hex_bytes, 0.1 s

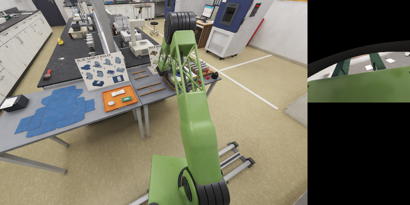R 255 583 989, 74 30 60, -63 2 78, 44. Base. Head 5 49. Camera 704, 0 75 66, 100 0 0

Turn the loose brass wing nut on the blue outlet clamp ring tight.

8058077ED7F08F87BEF73800800800800800
